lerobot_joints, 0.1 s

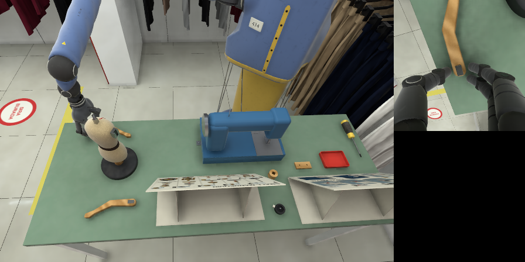R joints 104 49 -124 83 -68 11 104, 839 -498 22, 0 0 -100, 94 34 0, 35, tips 0 -30 176, 15 28 178, -15 28 178. Torso joints 629. Base. Camera 1094 238 904, -49 -30 -82, -55 83 3
{"j1.pos": 104.2, "j2.pos": 49.0, "j3.pos": -123.7, "j4.pos": 83.0, "j5.pos": -68.1, "j6.pos": 11.4, "j7.pos": 103.9, "grip.pos": 23, "thumb_x.pos": 0.0, "thumb_y.pos": -29.8, "thumb_z.pos": 176.3, "index_x.pos": 15.2, "index_y.pos": 28.5, "index_z.pos": 177.9, "middle_x.pos": -15.2, "middle_y.pos": 28.0, "middle_z.pos": 177.8, "t1.pos": 629.1, "forward.pos": 0.0, "left.pos": 0.0, "turn_left.pos": 0.0}

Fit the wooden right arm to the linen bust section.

{"j1.pos": 104.2, "j2.pos": 49.0, "j3.pos": -123.7, "j4.pos": 83.0, "j5.pos": -68.1, "j6.pos": 11.4, "j7.pos": 103.9, "grip.pos": 15, "thumb_x.pos": 0.0, "thumb_y.pos": -20.8, "thumb_z.pos": 176.3, "index_x.pos": 15.2, "index_y.pos": 18.5, "index_z.pos": 177.9, "middle_x.pos": -15.2, "middle_y.pos": 19.0, "middle_z.pos": 177.8, "t1.pos": 629.0, "forward.pos": 0.0, "left.pos": 0.0, "turn_left.pos": 0.0}
